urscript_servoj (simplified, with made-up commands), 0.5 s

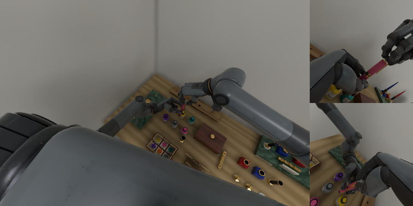R joints 37 52 -51 128 67 -62 -10, 437 -18 234, 1 -1 -100, 16 99 -1, 5, tips 17 36 123, 24 56 124, 6 59 125, -13 40 63. L joints -7 18 -20 96 112 -44 -10, 440 -12 143, -17 -98 -1, -98 17 -1, 8, tips 17 -34 124, 25 -59 125, 6 -59 124, -14 -42 56. Torso joints 791. Base. Head 20 60. Camera 112 22 729, 47 17 -87, 34 -94 0
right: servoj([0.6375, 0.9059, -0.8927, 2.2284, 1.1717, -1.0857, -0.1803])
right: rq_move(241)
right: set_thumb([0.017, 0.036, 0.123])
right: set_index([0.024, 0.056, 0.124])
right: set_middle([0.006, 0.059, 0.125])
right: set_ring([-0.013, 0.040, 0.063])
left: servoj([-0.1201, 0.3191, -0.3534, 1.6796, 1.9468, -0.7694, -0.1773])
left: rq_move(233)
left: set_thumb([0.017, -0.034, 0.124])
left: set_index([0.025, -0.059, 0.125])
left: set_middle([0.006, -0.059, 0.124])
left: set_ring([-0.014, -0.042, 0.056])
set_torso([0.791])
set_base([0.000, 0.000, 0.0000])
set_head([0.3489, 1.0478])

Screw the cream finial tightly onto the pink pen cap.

right: servoj([0.4318, 0.6835, -0.9924, 2.3168, 0.2391, -1.4349, 0.8901])
right: rq_move(255)
right: set_thumb([0.018, 0.047, 0.120])
right: set_index([0.024, 0.051, 0.122])
right: set_middle([0.006, 0.052, 0.122])
right: set_ring([-0.013, 0.040, 0.060])
left: servoj([-0.1201, 0.3175, -0.3517, 1.6762, 1.9486, -0.7715, -0.1814])
left: rq_move(255)
left: set_thumb([0.020, -0.056, 0.115])
left: set_index([0.024, -0.045, 0.120])
left: set_middle([0.006, -0.051, 0.121])
left: set_ring([-0.013, -0.042, 0.057])
set_base([0.000, 0.000, 0.0006])
set_head([0.3469, 1.0461])
